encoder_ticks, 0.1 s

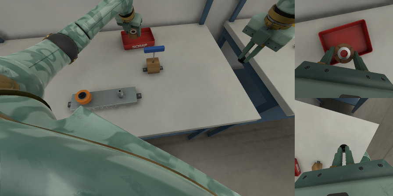R joints 115 14 -118 66 -91 91 -136, 584 -114 1025, 0 0 -100, -45 -89 0, 11. L joints 59 38 -37 71 72 -98 -125, 640 393 918, 37 9 -92, 20 -98 -1, 57. Torso joints 331. Base. Camera 126 31 1348, 41 22 -88, 47 -88 0
3352,2211,702,2803,1010,3081,506,11,2714,2484,1626,2851,2872,934,625,57,331,0,0,2048

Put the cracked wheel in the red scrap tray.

3352,2212,702,2804,1010,3081,506,0,2767,2424,1611,2725,2816,989,581,47,331,0,0,2048
